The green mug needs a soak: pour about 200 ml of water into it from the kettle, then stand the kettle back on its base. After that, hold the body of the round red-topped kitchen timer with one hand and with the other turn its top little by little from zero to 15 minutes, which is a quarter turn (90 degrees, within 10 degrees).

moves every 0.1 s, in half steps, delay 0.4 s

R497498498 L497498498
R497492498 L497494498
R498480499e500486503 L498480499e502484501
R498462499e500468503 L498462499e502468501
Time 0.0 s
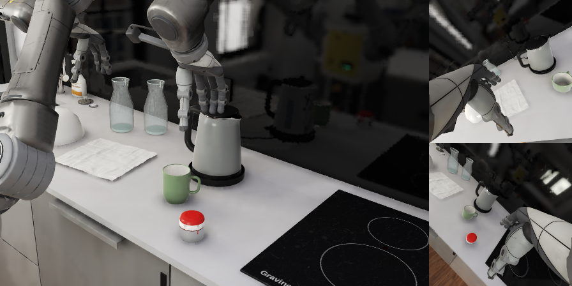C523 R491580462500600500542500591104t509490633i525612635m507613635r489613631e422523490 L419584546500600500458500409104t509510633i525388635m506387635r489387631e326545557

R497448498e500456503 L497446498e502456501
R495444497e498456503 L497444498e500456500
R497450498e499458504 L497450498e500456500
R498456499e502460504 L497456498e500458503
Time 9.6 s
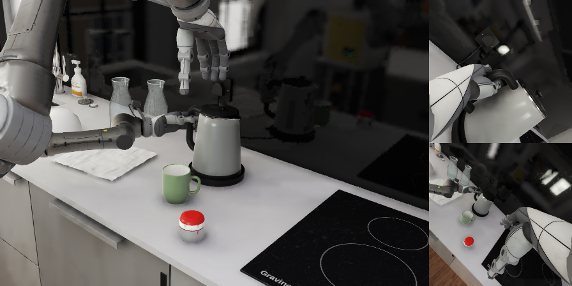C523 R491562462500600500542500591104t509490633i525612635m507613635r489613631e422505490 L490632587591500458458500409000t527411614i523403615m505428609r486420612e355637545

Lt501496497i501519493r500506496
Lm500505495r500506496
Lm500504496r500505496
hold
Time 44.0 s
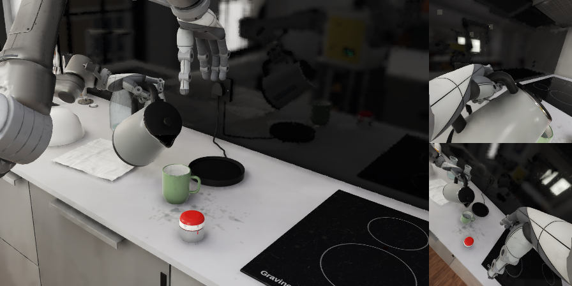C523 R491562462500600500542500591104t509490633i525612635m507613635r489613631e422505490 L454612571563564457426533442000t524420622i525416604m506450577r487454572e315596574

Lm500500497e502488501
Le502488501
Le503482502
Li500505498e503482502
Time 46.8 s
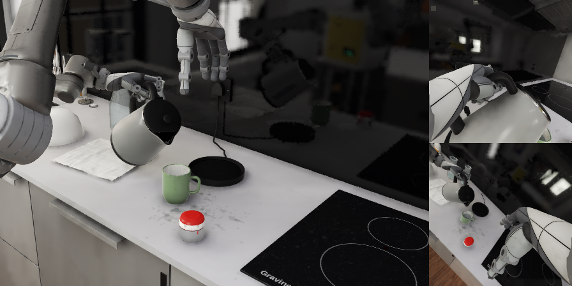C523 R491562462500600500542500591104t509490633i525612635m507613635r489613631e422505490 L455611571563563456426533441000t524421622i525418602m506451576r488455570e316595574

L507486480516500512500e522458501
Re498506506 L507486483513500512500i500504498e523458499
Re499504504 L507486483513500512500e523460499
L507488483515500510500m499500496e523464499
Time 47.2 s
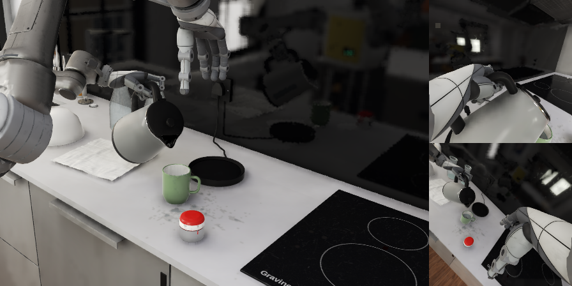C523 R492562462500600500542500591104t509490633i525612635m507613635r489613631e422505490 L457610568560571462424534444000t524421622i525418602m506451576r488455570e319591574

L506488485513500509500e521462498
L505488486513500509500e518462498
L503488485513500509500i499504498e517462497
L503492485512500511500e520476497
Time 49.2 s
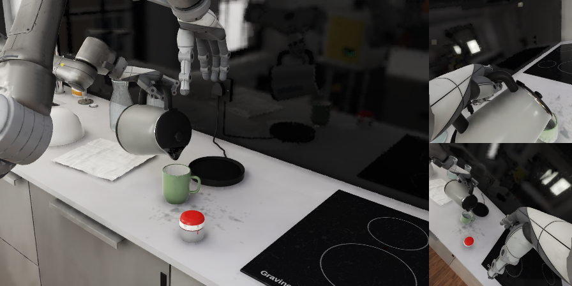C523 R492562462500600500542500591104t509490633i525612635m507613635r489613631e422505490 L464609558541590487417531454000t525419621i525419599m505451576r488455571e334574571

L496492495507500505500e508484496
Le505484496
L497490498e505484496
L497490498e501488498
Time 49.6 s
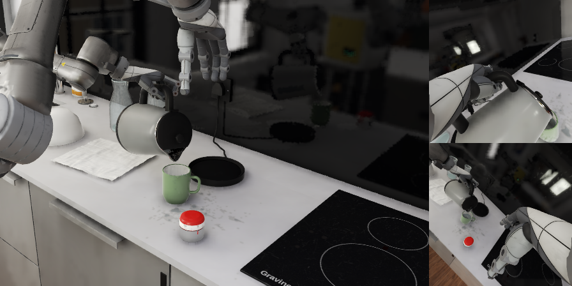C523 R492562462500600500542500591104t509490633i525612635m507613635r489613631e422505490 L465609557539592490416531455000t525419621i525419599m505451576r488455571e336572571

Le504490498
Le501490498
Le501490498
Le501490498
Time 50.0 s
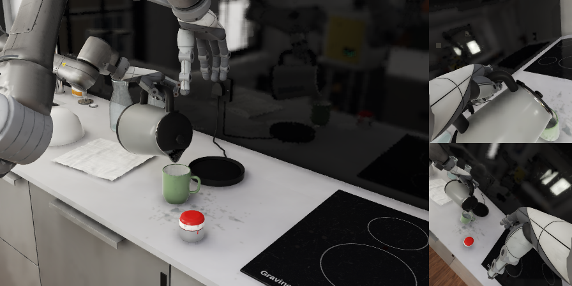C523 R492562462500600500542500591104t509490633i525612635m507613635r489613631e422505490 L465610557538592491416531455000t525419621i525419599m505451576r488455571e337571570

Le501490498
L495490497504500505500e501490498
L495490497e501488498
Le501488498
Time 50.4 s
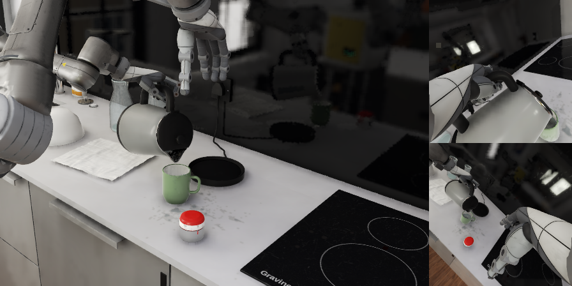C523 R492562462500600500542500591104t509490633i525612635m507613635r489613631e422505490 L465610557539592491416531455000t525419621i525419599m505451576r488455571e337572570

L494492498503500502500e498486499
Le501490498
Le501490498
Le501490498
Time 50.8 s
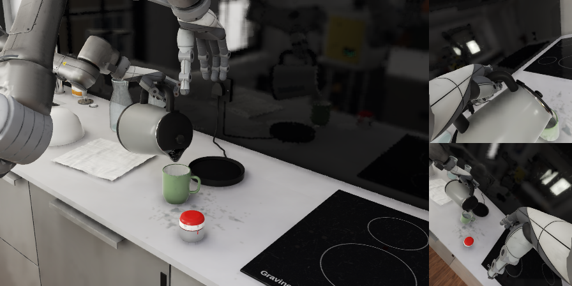C523 R492562462500600500542500591104t509490633i525612635m507613635r489613631e422505490 L465610557538592491416530456000t525419621i525419599m505451576r488455571e337572570

Li500504498e501488498
Le501488498
Le501488498
Le501490498
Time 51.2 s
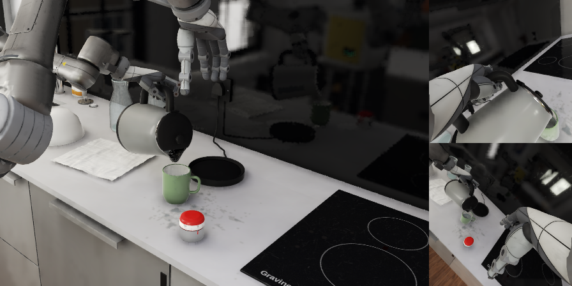C523 R492562462500600500542500591104t509490633i525612635m507613635r489613631e422505490 L465610557538592491416530456000t525419621i525419599m505451576r488455571e337572570

Le501490498
Le505486496
Le501488498
Le501488498
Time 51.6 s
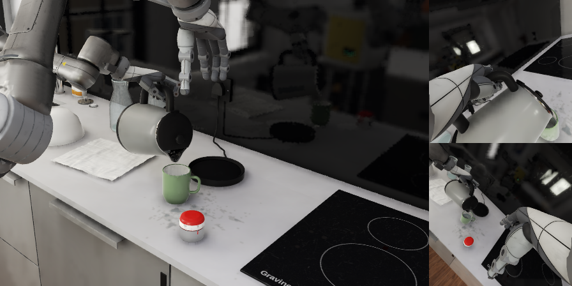C523 R492562462500600500542500591104t509490633i525612635m507613635r489613631e422505490 L465610557538592491416530456000t525419621i525419599m505451576r488455571e337572570

Le501488498
Le501490498
Le501490498
Le501490498
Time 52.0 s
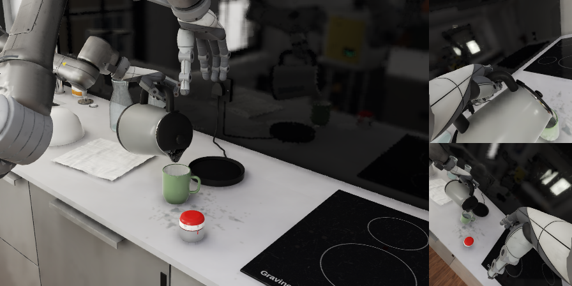C523 R492562462500600500542500591104t509490633i525612635m507613635r489613631e422505490 L465610557538592491416530456000t525419621i525419599m505451576r488455571e337571570

Le501490498
Le501488498
Le501488498
Le501488498
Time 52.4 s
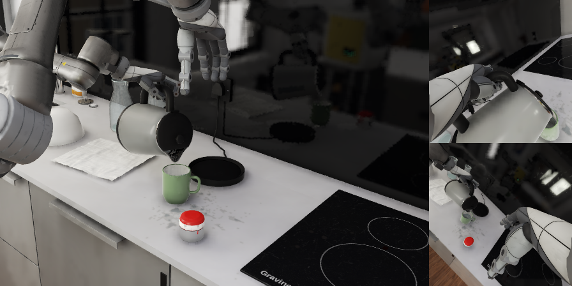C523 R492562462500600500542500591104t509490633i525612635m507613635r489613631e422505490 L465610557538592491416530456000t525419621i525419599m505451576r488455571e337572570

Le501490498
Le501490498
Le501490498
Le501488498
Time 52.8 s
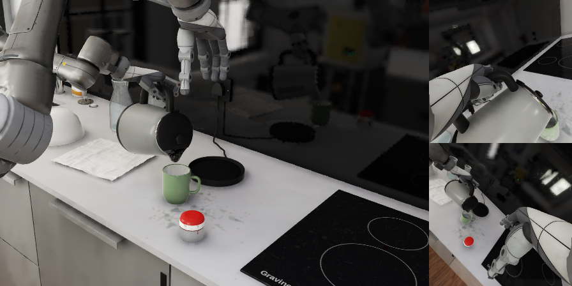C523 R492562462500600500542500591104t509490633i525612635m507613635r489613631e422505490 L465610557538592491416530456000t525419621i525419599m505451576r488455571e337572570

Le501488498
Le501488498
Le501490498
Le501490498
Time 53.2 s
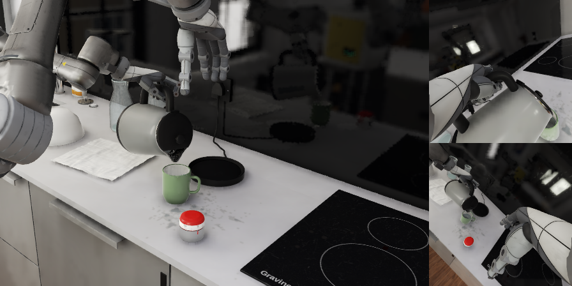C523 R492562462500600500542500591104t509490633i525612635m507613635r489613631e422505490 L465610557538592491416530456000t525419621i525419599m505451576r488455571e337572570

Le505486496
Le501488498
Le501488498
Le501488498
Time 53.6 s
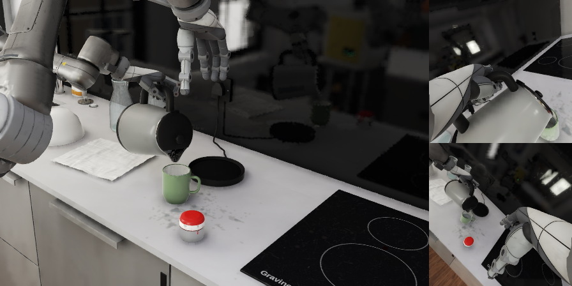C523 R492562462500600500542500591104t509490633i525612635m507613635r489613631e422505490 L465610557538592491416530456000t525419621i525419599m505451576r488455571e337572570

Le501490498
Le501490498
Le501490498
Le501488498
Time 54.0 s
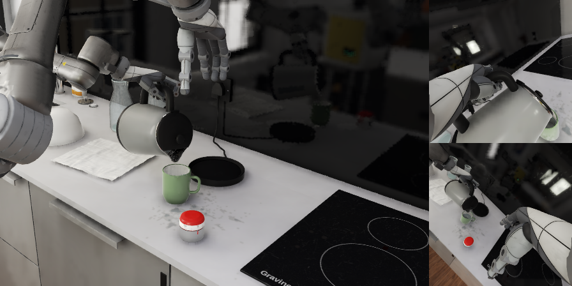C523 R492562462500600500542500591104t509490633i525612635m507613635r489613631e422505490 L465610557538592491416530456000t525419621i525419599m505451576r488455571e337571570

Le501488498
Le501488498
Le501490498
Le501490498
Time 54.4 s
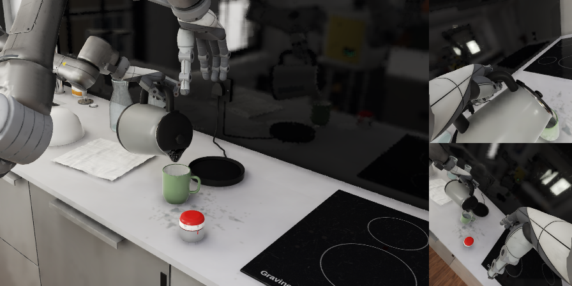C523 R492562462500600500542500591104t509490633i525612635m507613635r489613631e422505490 L465610557538592491416530456000t525419621i525419599m505451576r488455571e337572570

Le501490498
Le501488498
Le501488498
Le505486496
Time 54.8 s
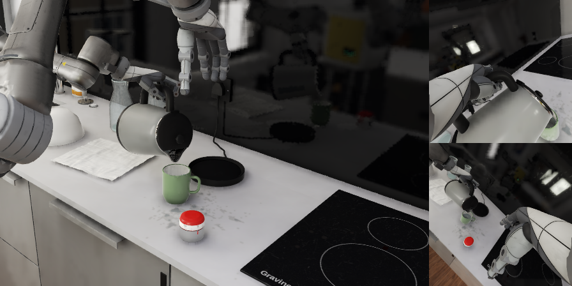C523 R492562462500600500542500591104t509490633i525612635m507613635r489613631e422505490 L465610557538592491416530456000t525419621i525419599m505451576r488455571e337572570

Le501490498
Le501488498
Le501488498
Le501490498
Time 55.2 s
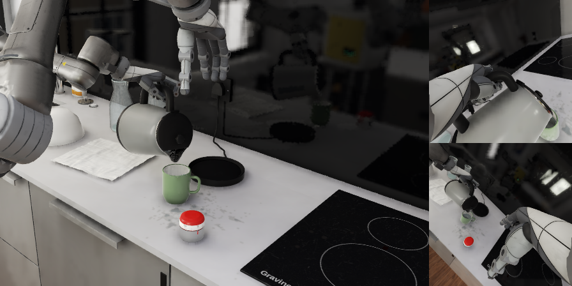C523 R492562462500600500542500591104t509490633i525612635m507613635r489613631e422505490 L465610557538592491416530456000t525419621i525419599m505451576r488455571e337571570

Le501490498
Le501490498
Le501490498
Le501488498
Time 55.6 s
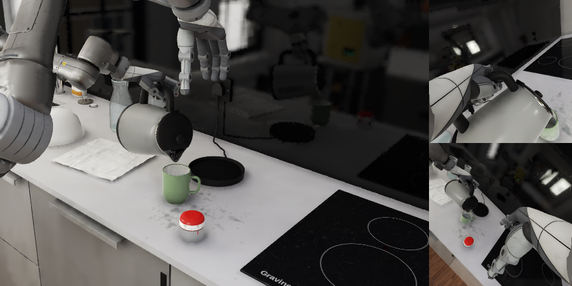C523 R492562462500600500542500591104t509490633i525612635m507613635r489613631e422505490 L465610557538592491416530456000t525419621i525419599m505451576r488455571e337572570

Le501488498
Le501488498
Le501490498
Le505486496
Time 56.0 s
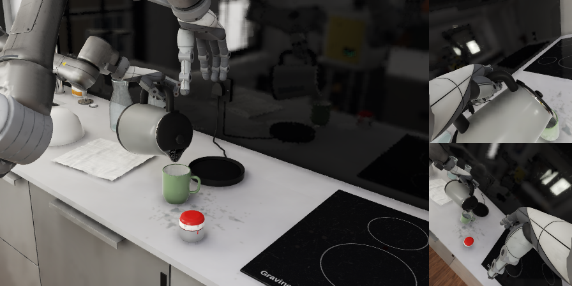C523 R492562462500600500542500591104t509490633i525612635m507613635r489613631e422505490 L465610557538592491416530456000t525419621i525419599m505451576r488455571e337572570

Le501490498
Le501488498
Le501488498
Le501490498
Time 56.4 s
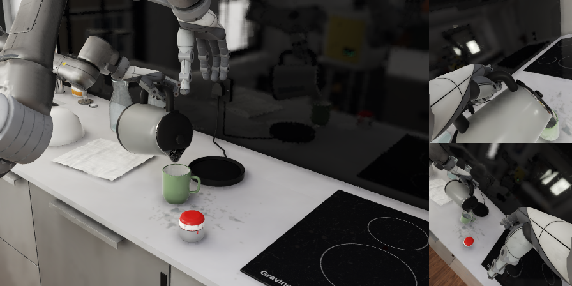C523 R492562462500600500542500591104t509490633i525612635m507613635r489613631e422505490 L465610557538592491416530456000t525419621i525419599m505451576r488455571e337572570

Le501490498
Le501490498
Le501488498
Le501488498
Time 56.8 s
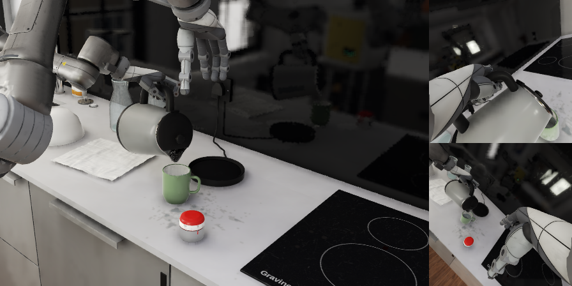C523 R492562462500600500542500591104t509490633i525612635m507613635r489613631e422505490 L465610557538592491416530456000t525419621i525419599m505451576r488455571e337572570

Le501488498
Le501490498
Le501490498
Le501488498
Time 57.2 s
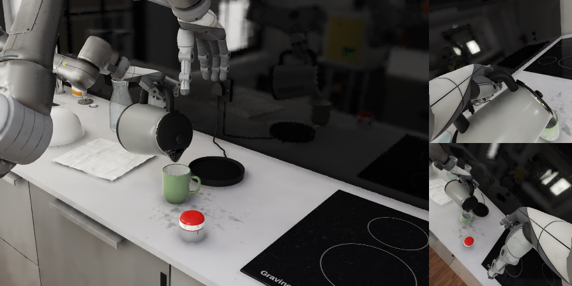C523 R492562462500600500542500591104t509490633i525612635m507613635r489613631e422505490 L465610557538592491416530456000t525419621i525419599m505451576r488455571e337571570

Le501488498
Le505486496
Le501490498
L497490498505500503500e501490498
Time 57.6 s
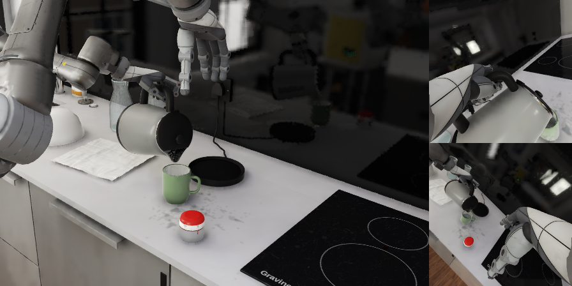C523 R492562462500600500542500591104t509490633i525612635m507613635r489613631e422505490 L465610557538592491416530456000t525419621i525419599m505451576r488455571e337572570

Le505484496
L494492498e505484496
L494492498505498503500e501488498
Le504490498
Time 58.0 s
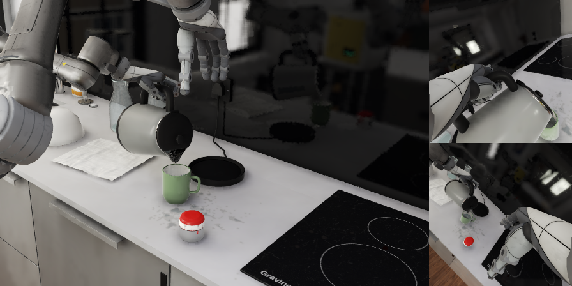C523 R492562462500600500542500591104t509490633i525612635m507613635r489613631e422505490 L465610557538592491416530456000t525419621i525419599m505451576r488455571e337572570

L494494498505500506500e505484496
L496492499505500506500e505484496
L496492499507498505500i500505498e505486496
L496492499507498505500e505486496
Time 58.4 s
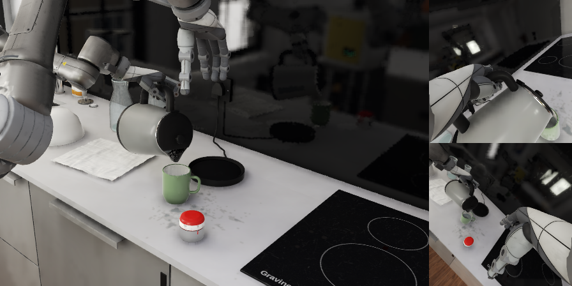C523 R492562462500600500542500591104t509490633i525612635m507613635r489613631e422505490 L465610557538592492416531455000t525419621i525419599m505451576r488455571e337571570

L494494498507498505500e505486496
L494494498507498505500e505484496
L494494498508498506500e508486496
L496494499507498507500e505484496
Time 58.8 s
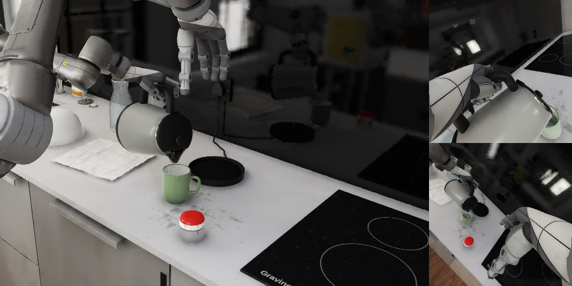C523 R492562462500600500542500591104t509490633i525612635m507613635r489613631e422505490 L465610557536593494416530455000t525419621i526419599m505451576r488455571e338570570

L496494499507498507500e509482494
L496494499e509482494
L494494498508498506500e505486496
L494494498508498506500e505486496
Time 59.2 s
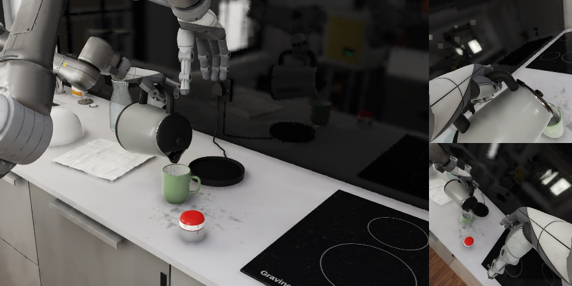C523 R492562462500600500542500591104t509490633i525612635m507613635r489613631e422505490 L465611558534594497416530455000t525419621i526419599m505451576r488455571e339569570

L494494498508498506500e505486496
L496492499507498507500e509484494
L496492499e509484494
L497494498507500505500e505488496
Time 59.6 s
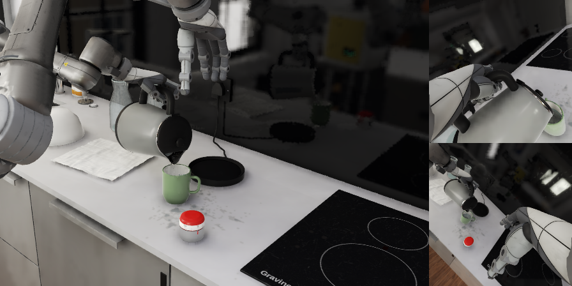C523 R492562462500600500542500591104t509490633i525612635m507613635r489613631e422505490 L465612558532595500416529455000t525419621i526419599m505451576r488455571e340568569

L496494499508498506500e505488496
Le509486494
L494492498505498506500e506484495
L494492498e502486497
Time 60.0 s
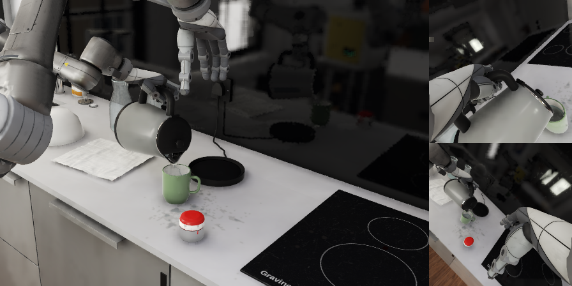C523 R492562462500600500542500591104t509490633i525612635m507613635r489613631e422505490 L465612559530595502415528455000t525418621i526419599m505451576r488455571e341567569

L494492498507500505500e505488496
Le505488496
Le505490496
Le505490496
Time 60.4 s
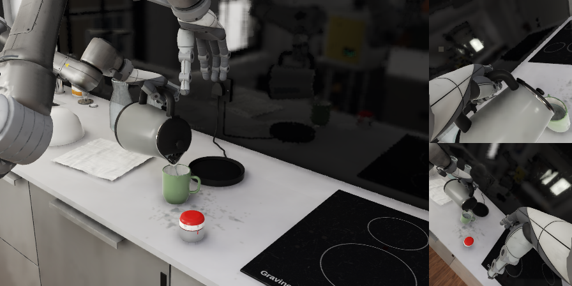C523 R492562462500600500542500591104t509490633i525612635m507613635r489613631e422505490 L464613559528596505415527454000t525418621i526419599m505451575r488455571e342566568

L497492498504498505500e505490496
Le505490496
Le502490497
L494490498503500502500e502488497
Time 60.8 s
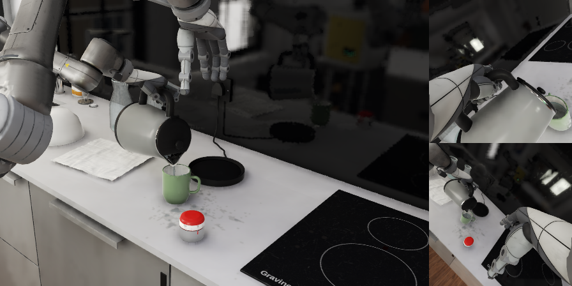C523 R492562462500600500542500591104t509490633i525612635m507613635r489613631e422505490 L464613559528596506415527455000t525418621i526419598m505451575r488455571e342566568

Le502488497
Li499505498e501494498
Le504496498
Le505492496
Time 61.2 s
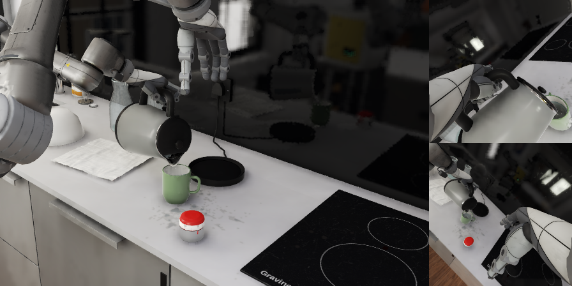C523 R492562462500600500542500591104t509490633i525612635m507613635r489613631e422505490 L464613559527596506415527454000t525418620i526419598m505451575r488455571e342566568

Le502488497
Le505490496
Le504494498
Le504496498
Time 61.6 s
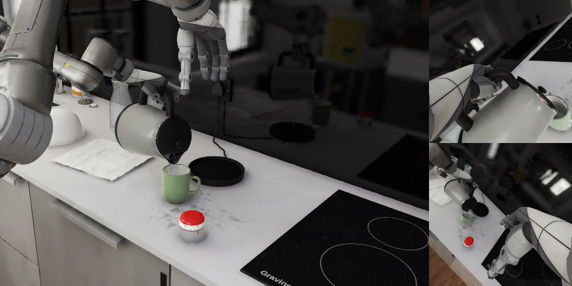C523 R492562462500600500542500591104t509490633i525612635m507613635r489613631e422505490 L464613559527596506415527454000t525418620i525418598m505451575r488455571e342566568

Le505492496
Le502490497
Le505490496
Le505490496
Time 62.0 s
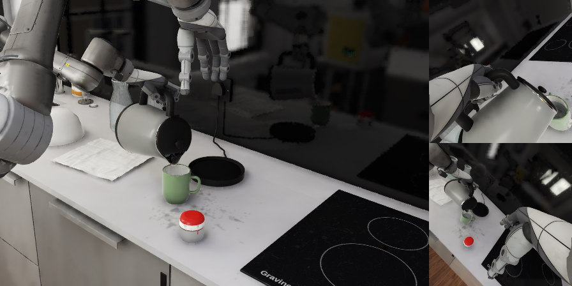C523 R492562462500600500542500591104t509490633i525612635m507613635r489613631e422505490 L464613559527596506415527454000t525418620i525418598m505451575r488455571e342566568

Le504494498
Le504494498
Le505490496
Le502490497
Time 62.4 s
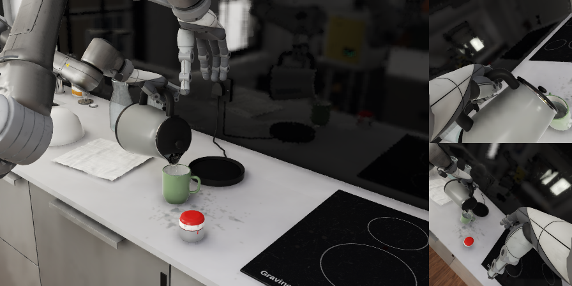C523 R492562462500600500542500591104t509490633i525612635m507613635r489613631e422505490 L464613559527596506415527454000t525418620i525418598m505451575r488455571e342566568

Le502488497
Le504494498
Le504494498
Le505492496
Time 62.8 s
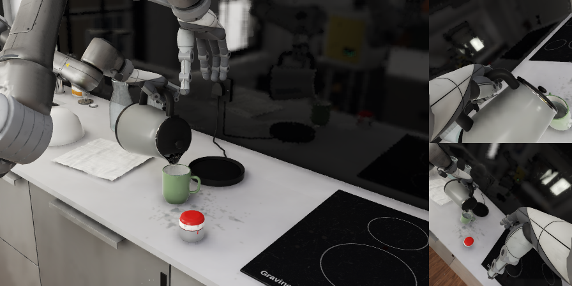C523 R492562462500600500542500591104t509490633i525612635m507613635r489613631e422505490 L464613559527596506415527454000t525418620i525418598m505451575r488455571e342566568

Le502490497
Le502488497
Le505490496
Le504494498
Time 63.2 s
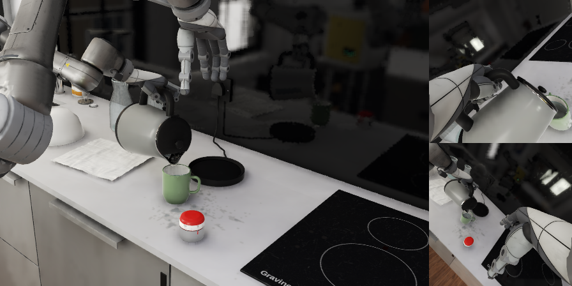C523 R492562462500600500542500591104t509490633i525612635m507613635r489613631e422505490 L464613559527596506415527454000t525418620i525418598m505451575r488455571e342566568

Le504494498
Le504494498
Le502490497
Le502490497
